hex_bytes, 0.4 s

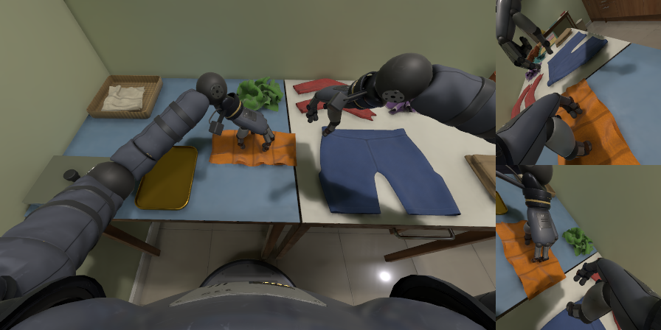R 190 392 380, 0 100 0, -42 0 91, 40, tips 15 19 124, 23 74 125, 6 74 125, -10 40 66, -21 39 59. L 19 499 392, 0 100 0, -100 0 3, 52, tips 15 -13 125, 24 -80 125, 6 -80 125, -10 -40 63, -21 -39 57. Base. Head 0 57. Camera 515, 0 84 54, 100 0 0

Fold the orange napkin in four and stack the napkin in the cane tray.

8027FC80080080080095A800800800800800800800800800800800800800800800800800800800800800BED81173C7DE7F88847F27FF8897EA8018017E08047F27DC800800800800800
